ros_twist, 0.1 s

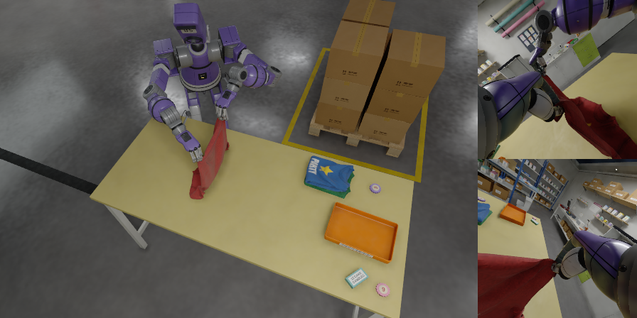R 766 -132 329, 23 11 -97, 88 40 26, 0, tips 18 46 122, 16 59 126, 4 50 123, -12 50 122. L 548 24 329, 18 -19 -96, -68 69 -26, 0, tips 15 -42 122, 17 -58 125, 4 -55 125, -13 -51 122. Base. Camera 1635 -107 1432, -59 11 -80, 25 97 -5

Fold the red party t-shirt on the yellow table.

right_twist: {linear: {x: 0.000, y: 0.000, z: 0.000}, angular: {x: 0.00, y: 0.00, z: 0.00}}
right_gripper: {position: 0.000}
right_thumb: {thumb_x: 0.000, thumb_y: 0.000, thumb_z: 0.000}
right_index: {index_x: 0.000, index_y: 0.000, index_z: 0.000}
right_middle: {middle_x: 0.000, middle_y: 0.000, middle_z: 0.000}
right_ring: {ring_x: 0.000, ring_y: 0.000, ring_z: 0.000}
left_twist: {linear: {x: 0.004, y: 0.002, z: 0.001}, angular: {x: 0.00, y: 0.00, z: 0.00}}
left_gripper: {position: 0.000}
left_thumb: {thumb_x: 0.000, thumb_y: 0.000, thumb_z: 0.000}
left_index: {index_x: 0.000, index_y: 0.000, index_z: 0.000}
left_middle: {middle_x: 0.000, middle_y: 0.000, middle_z: 0.000}
left_ring: {ring_x: 0.000, ring_y: 0.000, ring_z: 0.000}
cmd_vel: {linear: {x: 0.000, y: 0.000}, angular: {z: 0.00}}
